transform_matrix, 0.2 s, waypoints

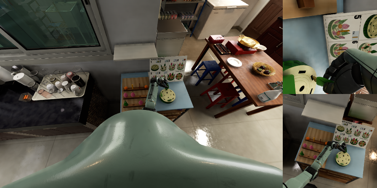R 670 -332 99, -18 -77 -62, 96 0 -29, 5, tips 20 43 148, 31 67 150, 7 67 150, -14 52 68. Camera 97 -6 952, 50 -4 -86, -8 -100 0
matrix: -0.224 0.957 -0.183 0.670 0.642 0.004 -0.767 -0.332 -0.733 -0.290 -0.615 0.099; gripper: 0.005; thumb: 0.020 0.043 0.148; index: 0.031 0.067 0.150; middle: 0.007 0.067 0.150; ring: -0.014 0.052 0.068

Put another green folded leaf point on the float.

matrix: -0.224 0.957 -0.182 0.670 0.642 0.005 -0.766 -0.332 -0.733 -0.289 -0.616 0.094; gripper: 0.000; thumb: 0.022 0.058 0.144; index: 0.029 0.059 0.147; middle: 0.007 0.061 0.147; ring: -0.014 0.052 0.067
